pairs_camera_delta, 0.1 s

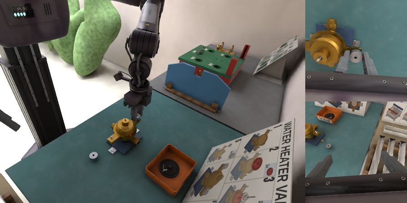R -364 96 394, 70 66 26, -20 54 -82, 110. L -61 55 677, -11 79 60, 53 -47 71, 28. Base. Camera 548, 11 -79 -61

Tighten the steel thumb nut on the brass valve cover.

R: position x=+0 y=+0 z=+0 rotation rx=-0.1 ry=+0.0 rz=+0.0 | L: position x=+0 y=+0 z=+0 rotation rx=+0.0 ry=+0.1 rz=+0.1 grip=-28 | base forward=+0 left=+0 turn_left=+0.0
